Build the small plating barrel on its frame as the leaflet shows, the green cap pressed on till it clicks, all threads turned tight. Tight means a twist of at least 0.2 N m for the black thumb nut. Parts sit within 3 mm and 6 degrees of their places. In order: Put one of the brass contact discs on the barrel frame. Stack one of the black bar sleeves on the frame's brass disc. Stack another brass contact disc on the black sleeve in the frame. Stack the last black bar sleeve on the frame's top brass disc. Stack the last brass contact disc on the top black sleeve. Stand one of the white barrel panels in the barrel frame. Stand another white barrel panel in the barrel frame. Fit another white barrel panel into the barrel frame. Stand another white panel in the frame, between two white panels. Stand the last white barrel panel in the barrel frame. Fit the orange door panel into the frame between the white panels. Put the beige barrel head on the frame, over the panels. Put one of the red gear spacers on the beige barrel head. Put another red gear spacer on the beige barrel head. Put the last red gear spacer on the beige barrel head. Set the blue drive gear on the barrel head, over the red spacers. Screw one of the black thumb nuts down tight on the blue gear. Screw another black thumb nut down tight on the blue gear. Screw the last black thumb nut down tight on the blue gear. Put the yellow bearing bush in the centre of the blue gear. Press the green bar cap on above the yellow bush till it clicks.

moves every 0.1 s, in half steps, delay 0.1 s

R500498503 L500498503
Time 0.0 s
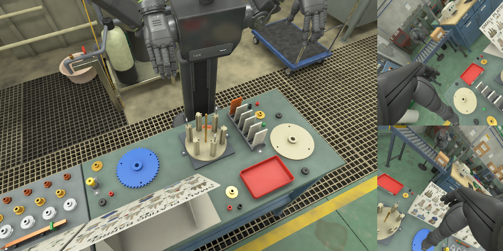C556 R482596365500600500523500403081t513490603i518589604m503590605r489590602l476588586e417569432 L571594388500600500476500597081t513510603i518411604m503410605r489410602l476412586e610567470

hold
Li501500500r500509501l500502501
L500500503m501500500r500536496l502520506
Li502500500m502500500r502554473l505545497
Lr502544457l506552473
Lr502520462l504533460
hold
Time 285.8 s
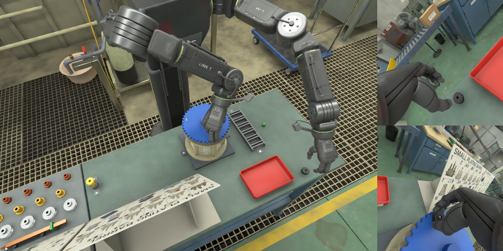C556 R515662348500600500454500411016t509524604i521549604m509555605r492534548l482534544e464575368 L601687330500600500477500597037t513486604i520436605m505436605r491466556l482467550e582615421

R500496500t503509498i499497499m498495498l500501500 L497534502
R500494500t500499500i500501500m500501500r500499500l500499500 L495558504
R500492500t501500500m501500500r500499500l500499500 L496570505
R498478501500498500500t502500500i500501500m501500500 L495568504500500500500
R494462499500496500500t501500500i500502500m500501500e488478507 L498558504
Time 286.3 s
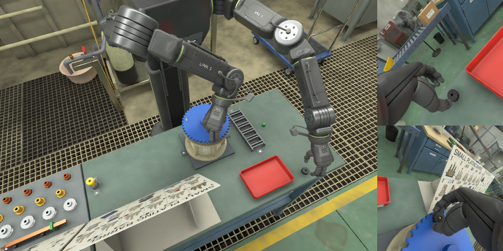C556 R516662348500600500454500411020t508521604i521550604m508557606r492534548l482533544e464575368 L601696330500600500477500597037t513486604i520436605m505436605r491466556l482467550e580620420

R481450492500490500500t501496499i501506500m500504499 L498542504
R460448481500484500500t502491500i500512501m499510499r500500502l501499502 L495530504t500497500i500502500m500503500
R430462465500476500500t503493500i499511501m498507500r499501504l500500504 L495516504t500495500i500505500m500505500
R405476452500470500500m497503500r500500504l500500503 L494508502m500505500
R384494441500464500500t502500500i499503500l500499502e372482478 Lt500496500i500505500m500505500
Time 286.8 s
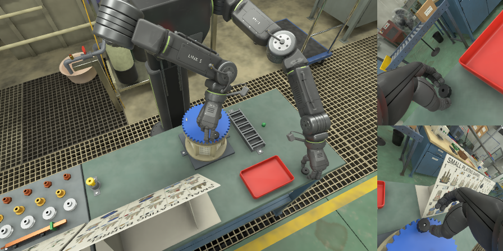C556 R508653343500600500465500406037t512514604i521562605m507565605r492534551l482533547e452568367 L601704330500600500477500597029t513482604i520440605m505441605r491466556l482467550e575629418

R370506436500462500500r500500502l500500501e356496477 L495500504t500496500i500505500m500505500
R364516438501460502500l500500501e335526473 Lt500496500i500505500m500505500
R362522442501458502500r500500502l500500501e311562471 Lt500496500i500505500m500505500
R362528445500458500500r500500502l500500501e296594481 Lt500499500i500501500m500501500
R360532446500458500500l501500501e293614500 Lt501494499i500502499m500502499r500500499l500500499
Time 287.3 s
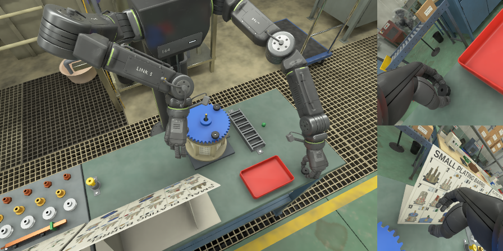C556 R485655332500600500489500401037t513514604i520563605m505564605r492534554l482532548e426570363 L601704330500600500477500597022t513480605i520445606m505446606r491466556l482467550e575629418

R360534449499460498500r500500501l501500501e300628526 Lt501489497i499504498m500504498r500500497l500500498
R358536453498460501500l500500501e315632549
R356536457498460501500l500500501e333632571 Lt501489497i499506499m500505498l501500498
R355536460498460501500e355620587 Lr500500498l501500498
R353538464497460500500e375610597 Lr500500498
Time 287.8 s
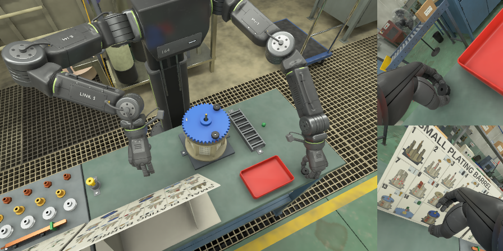C556 R458662322500600501517501401037t513514604i520563605m505564605r492534555l482532550e387594368 L601704330500600500477500597020t513478604i520444605m506446605r491466553l482467547e575629418

R352538468497460500500e399588601 Lr500500498l500500498
R348536476497458500500
R348536483498458501500 Lr500500498l500500498
R350534495498458501500
R354532504498458501500
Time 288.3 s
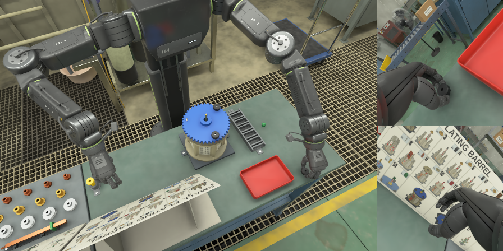C556 R428670316500600501544501410037t513514604i520563605m505564605r492534555l482532550e367611387 L601704330500600500477500597020t513478604i520444606m506446605r492466550l482467545e575630418

R361530516498460501500 Lr500499498l500499499
R372524528497464500500
R396518532497470500500
R419512532498476501500
R451506525498484501500
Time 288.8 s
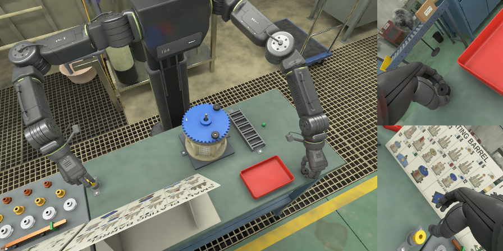C556 R402676320501600500565499424037t513514604i520563605m505564605r492534555l482532550e359618405 L600704330500600500477500597020t513478604i520444606m506446605r492465548l482466543e575630418

hold
R493500508
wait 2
R500498503
L500494503
L498480504
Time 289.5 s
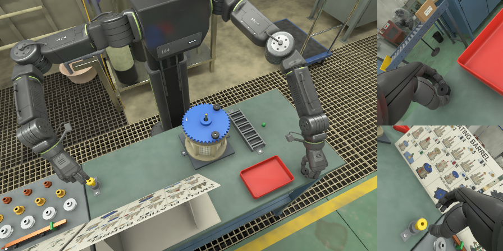C556 R399676321500600500568499427037t513514604i520563605m505564605r492534555l482532550e358618407 L600704330500600500477500597020t513478604i520444606m506446605r492465548l482466543e575630418

L492464506
L474448512
L452436519e543414523
L428426531e547404535
L405418538501500502500e545416539
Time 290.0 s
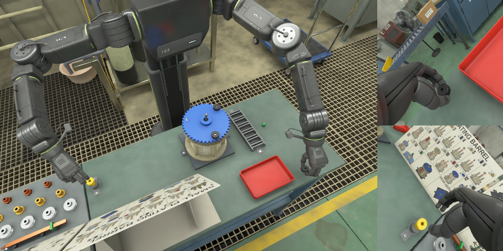C556 R398676321500600500568499427037t513514604i520563605m505564605r492534555l482532550e358618407 L597697331501600500477500597020t513478604i520444606m506446605r492465548l482466543e580621420

L391412541e540428542
L385408541e530438535
L383408542e519438528
L381412542500500500500
L379414543
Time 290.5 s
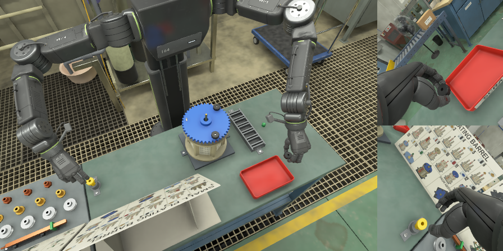C556 R398676322500600500568499427037t513514604i520563605m505564605r492534555l482532550e358618407 L578681338500600500477500597020t513478604i520444606m506446605r492465548l482466543e587606428

L379416543
L377418544
L376422542e479446489
L375424544e471446482
L375426544e464446477
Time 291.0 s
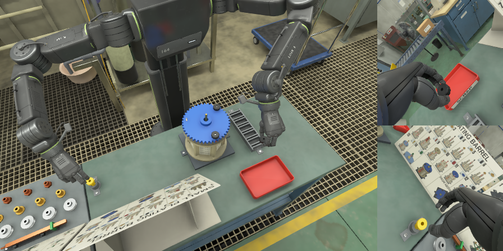C556 R398676321500600500568499427037t513514604i520563605m505564605r492534555l482532550e358618407 L554665346501600499477501597020t513478604i520444606m506446605r492465548l482466543e587595429

L371428546e459450473
L370432545e450448468
L369434546e438440465
L367440547e428438462
L365446548e421444460
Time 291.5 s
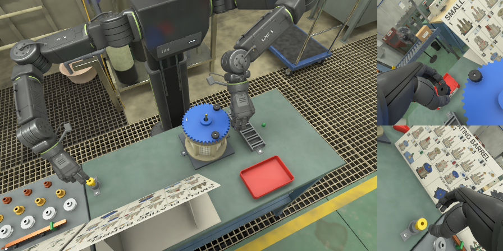C556 R398676321500600500568500427037t513514604i520563605m505564605r492534555l482532550e358618406 L526650354500600500477501597020t513478604i520444606m506446605r492465548l482466543e576582423

L365456548e417454458
Re500506497 L367470547e412468454
L371488546e401466457
L388514541e399472461
L410538534e411486463
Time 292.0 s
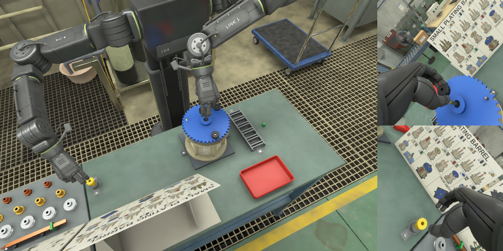C556 R398676322500600500568500427037t513514604i520563605m505564605r492534555l482532550e358618407 L502644362500600500477500597020t513478604i520444606m506446605r492465548l482466543e562575416

L440554524e436508466
L467558516e460522471
L486544508
Li499507498r500499499l500499499
hold
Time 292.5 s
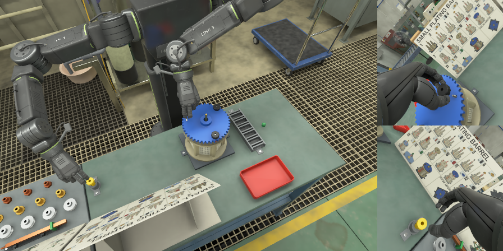C556 R398676321500600500568499427037t513514604i520563605m505564605r492534555l482532550e358619407 L490653366500600500477500597020t513478604i520444606m506446605r492465548l482466543e550575410

hold
hold
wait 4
L503500500
hold
hold
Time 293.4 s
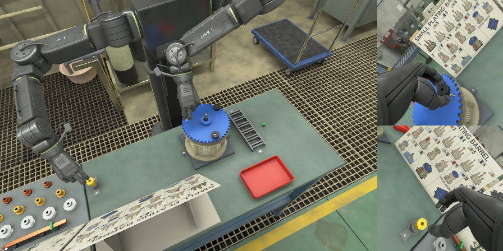C556 R398676321500600500568499427037t513514604i520563605m505564605r492534555l482532550e358619407 L490654366500600500477500597020t513478604i520445605m506446605r492464547l482465542e550576410

hold
hold
L502502506
L503506508
L505514506
L504518505
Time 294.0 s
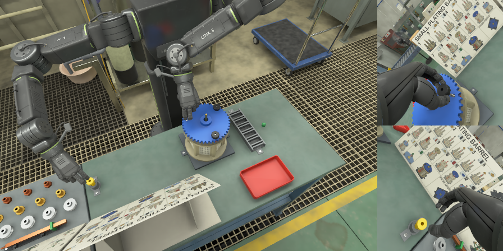C556 R398676321500600500568499427037t513514604i520563605m505564605r492534555l482532550e358619407 L490654366500600500477500597020t513478604i520445605m506446605r492464547l482465542e550576410

L501520504t502490498r500499500
L500518503
L501516502
L503514500
L504510502
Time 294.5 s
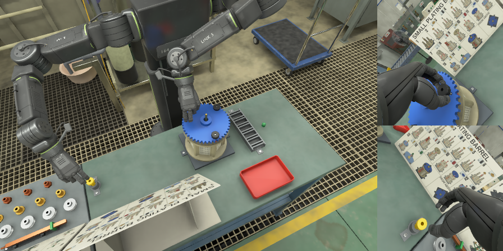C556 R398676321500600500568499427037t513514604i520563605m505564605r492534555l482532550e358619407 L490658367500600500477500597020t513478604i520445605m506446605r492464547l482465542e550578408

L502508503
hold
hold
hold
hold
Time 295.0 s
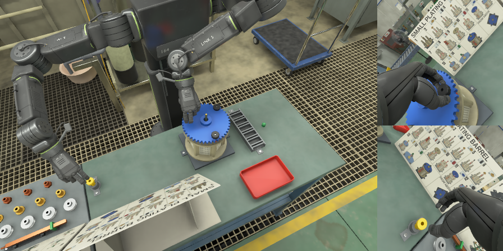C556 R398676321500600500568499427037t513514604i520563605m505564605r492534555l482532550e358619407 L490660367500600500477500597020t513478604i520445605m506447605r492464547l482465542e550579408

L500504503
L500508503e502518493
L500510503
L500508503500506500500
L501504502500542500500e539518508
L500502500500584500500
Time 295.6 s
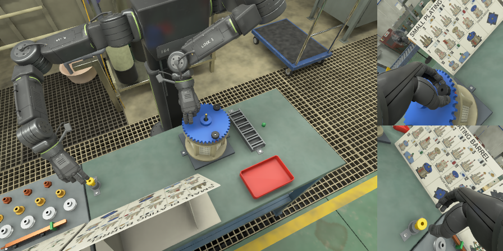C556 R398676321500600500568499427037t513514604i520563605m505564605r492534555l482532550e358619407 L490661367500600500477500597020t513479605i520445605m506447605r492464547l482465542e550581407

L500502500500618500500e583512532
L501502502500634500500
L500502503500630500500m499503499e562508531
L500502503500620503500
L500500500498612504500e537530512
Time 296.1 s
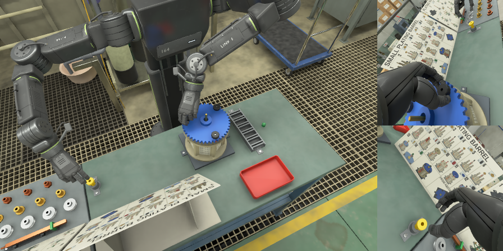C556 R398676321500600500568499427037t513514604i520563605m505564605r492534555l482532550e358619407 L490662366502600501552498585020t514478604i520445605m505447605r492464547l482465542e564583413

L500498500498606504500e547584502
L500498500498606504500
L500500500499612506500t500490497
L498500501501624504500t499490498m501502500
L498500504501610504500t499496499i500504499m500501500
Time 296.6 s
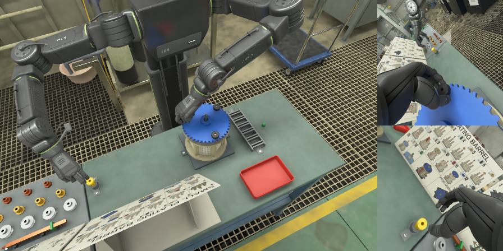C556 R398676322500600499568499427037t513514604i520563605m505564605r492534555l482532550e358619407 L490661366502600500593498537019t514478604i520444605m504447605r492464547l482465542e571597413

L498498504501574504500t500501500i500501500m499500500
Lt500501500i500499500m499499500
L500498503t499502500i499499500m500498500
L499496488t499502500i499498500m500497500
L500496467t499503500i500497500m500496500
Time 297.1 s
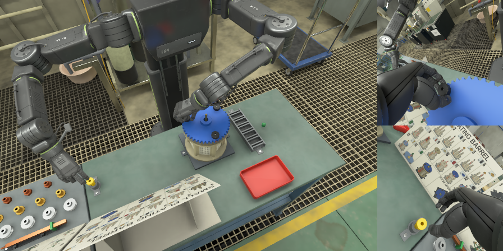C556 R398676321500600500568499427037t513514604i520563605m505564605r492534555l482532550e358619407 L490661366500600500599500489023t514480605i520443606m504446605r492464547l482465542e567610409

L513498457t499505500i500495500m500493500r500500502l500501501
L533498467t499503500m501494500r500502505l500502504
L533498487m501495500r500501503l500501503
L513498507r500502505l501501505
L497498535r500501504e515492506
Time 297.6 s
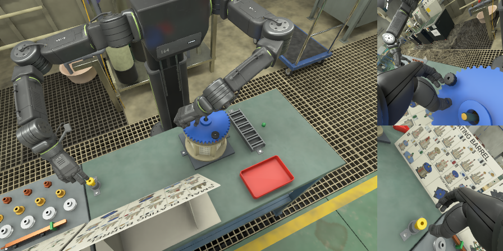C556 R398676321500600500568499427037t513514604i520563605m505564605r492534555l482532550e358619407 L493661360500600500599500489034t513484605i519438606m505438605r492465551l481467545e566611409

L492498562l501501503e525488516
L507498568i501500500e537486525
L526500560r500500501l500500501e544494531
L520500543i501504499e529498521
L492500529m501505499e500498500
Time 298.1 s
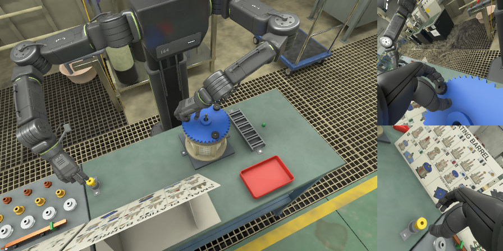C556 R398676321501600500568499427037t513514604i520563605m505564605r492534555l482532550e358619407 L493661368500600499599499489038t513484604i520436606m505433606r492466555l482468549e571609412

L470500488m501509499e466502476
L464500434m500508499e437508458
L486500417i500499501m500503500e442510461
L521498436m500501500
L530498474m500498500
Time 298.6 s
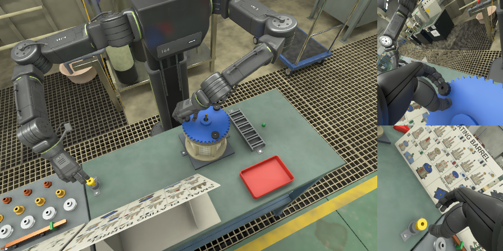C556 R398676321500600500568499427037t513514604i520563605m505564605r492534555l482532550e358619407 L490661364500600500599500489033t513484604i520438605m505439605r492466555l482467550e566610409

L516498505498500501500
L500498536
L494500560
L505500569i501500499
L525500562
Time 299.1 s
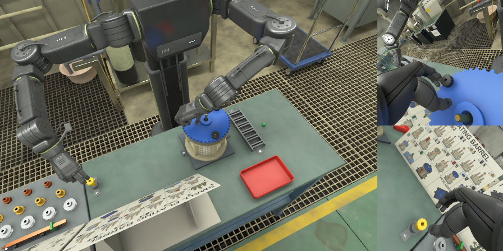C556 R398676321500600500568500427037t513514604i520563605m505564605r492534555l482532550e358619407 L492661363500600500599500489036t513484605i519435606m505437605r492466555l482467550e568610410

L519498544i501504499
L494500528i500502500m500505500
L472500486m500508499e467496477
L464500434i499500500m500508499e437504458
L472498418e434506457
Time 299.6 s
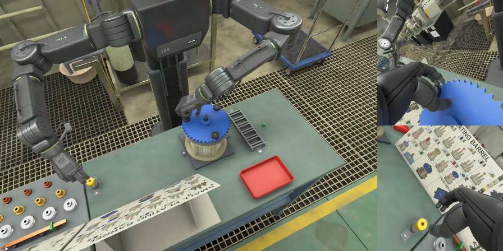C556 R399676322500600499568499427037t513514604i520563605m505564605r492534555l482532550e358619407 L493661371500600500599500489035t513484604i520438605m505436606r492466555l482467550e572610413

L485498438i500499500
Lm500499500
Lm500497500
hold
hold
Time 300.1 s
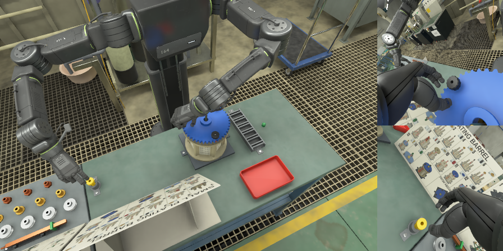C556 R398676321500600500568499427037t513514604i520563605m505564605r492534555l482532550e358619407 L489661360500600500599500488034t513484605i520437605m505439605r492466555l482467550e564610407

L500500500
hold
L507500502
L527500502
L540500502
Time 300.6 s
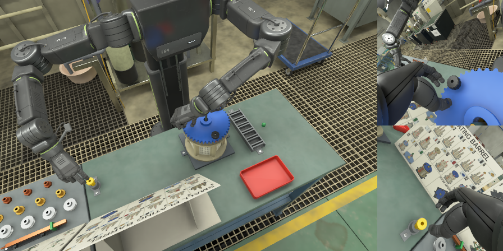C556 R398676321500600500568499427037t513514604i520563605m505564605r492534555l482532550e358619407 L489661360500600500599500489034t513484605i520437605m505437605r492466555l482467550e564611408

L526500508
L504500522
L494498548
L499498567
L516498566e543490530
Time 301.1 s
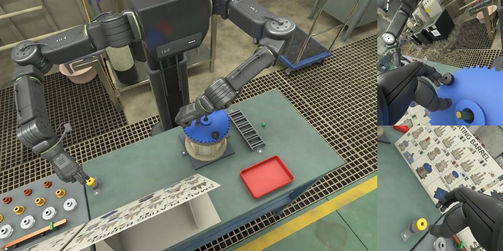C556 R398676321500600500568499427037t513514604i520563605m505564605r492534555l482532550e358619407 L492661362500600500599500489035t513484605i519437605m505437605r492466555l482467550e567611409

L526498553i501503500e534492524
L507500535i500504500e512492509
L481502512m501507499
L467500460m500509499
L472500421i500499500m500507499
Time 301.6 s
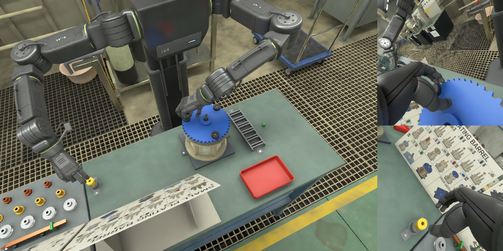C556 R399676322500600499568499427037t513514604i520563605m505564605r492534555l482532550e358619407 L493661371500600500599500489036t513484604i520438605m505434606r492466555l482467550e572609413

L504498424i500499500m500503500
L529500455m500499500
L527498492
L507498519e508492504
L494498548
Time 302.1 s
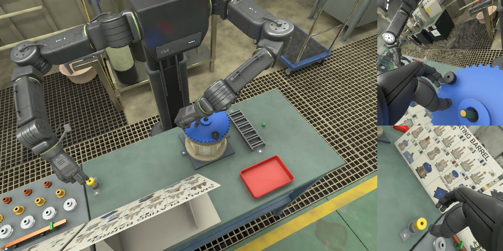C556 R398676321500600500568499427037t513514604i520563605m505564605r492534555l482532550e358619407 L493662360500600500599500489034t513484605i520437605m505438605r492466555l482467550e566612409

L497498565
L516500566
L526500553i501504500
L508500537i501504500
L481500512m500507499
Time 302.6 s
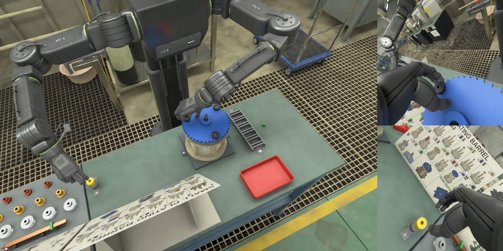C556 R398676321501600500568499427037t513514604i520563605m505564605r492534555l482532550e358619407 L493661369500600499599500489038t513484605i520436605m505431606r492466555l482467550e572610413

L467500460m500509499e450502465
L472500421i500499500m500507499e434508457
L504500424
L529500455m500500499
L527498492m500498500
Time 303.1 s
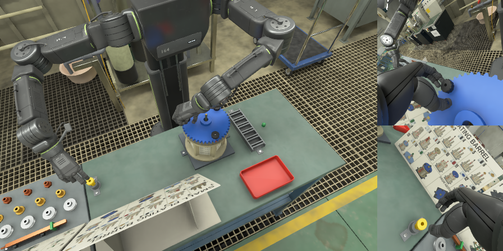C556 R398676321500600500568499427037t513514604i520563605m505564605r492534555l482532550e358619407 L490662362500600500599500489033t513484604i520437606m505440605r492466555l482467550e565611408

L507498519
L494498548
L496498566
L514500567m500499500e544490527
L527498555i501504499e538492526
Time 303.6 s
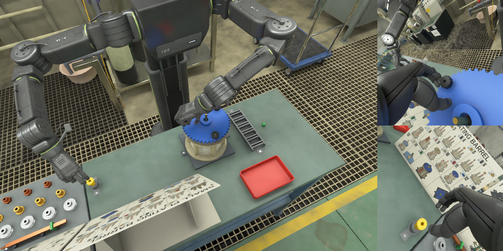C556 R398677321500600500568499427037t513514604i520563605m505564605r492534555l482532550e358619407 L492662365500600500599500489036t513484605i520434606m505438605r492466555l482467550e571610411

L508500537e512494509
L481500512m501507499e483496488
L467500460m500509499e450504465
L473500420i500499501m500507499e433510456
L503500422m500503500
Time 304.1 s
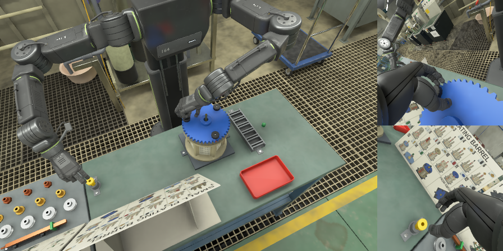C556 R399676322500600499568499427037t513514604i520563605m505564605r492534555l482532550e358619407 L491662368500600500599500489034t513484604i520438605m506437605r492466555l482467550e568610410

L529500455m499500500
L524498492m500498500
L507498519m500498500
L494498548
L499500567
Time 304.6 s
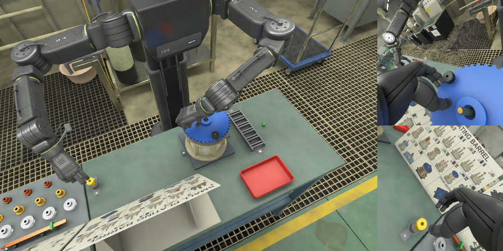C556 R399676321500600499568499427037t513514604i520563605m505564605r492534555l482532550e358619407 L493662360500600500599500489034t513484605i520437606m505438605r492466555l482467550e567611409

L516500566
L528498552i501504499
L508500537e512494509
L481500512e483494488
L468502462i500499500m500509498e450500465
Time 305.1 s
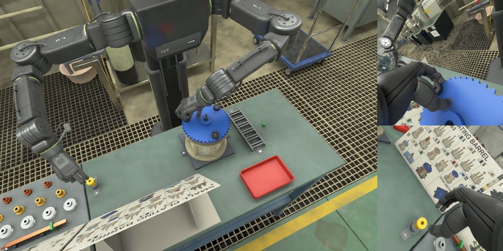C556 R398676322500600499568499427037t513514604i520563605m505564605r492534555l482532550e358619407 L494662371500600499599500489037t513484604i520438605m505432606r492466555l482467550e572610413

L467500422i500499500m500507499
L480498425
L490498455m500500501
Lm500498500
L502498499m500498500
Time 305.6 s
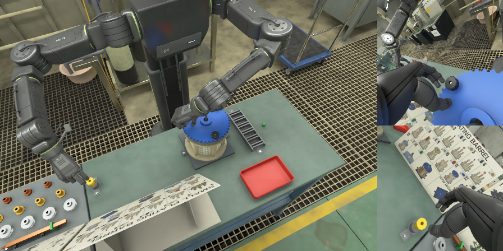C556 R398676321500600500568499427037t513514604i520563605m505564605r492534555l482532550e358619407 L489662360500600501599500488033t513484604i520437605m505439605r492466555l482467550e564611407

hold
hold
L521498501
L538498503
L531498511497502500500
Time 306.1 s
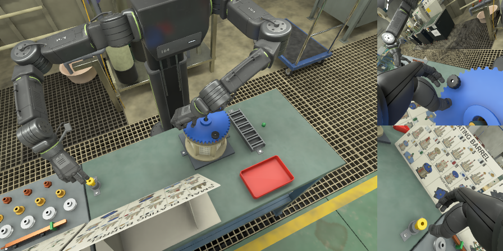C556 R398676321500600500568499427037t513514604i520563605m505564605r492534555l482532550e358619407 L489662359500600500599500489034t513484605i520437605m505438605r492466555l482467550e564611407

L507498522
L495498546
L496498566e532488518
L514500567502500499500e538486526
L527498555i501503500
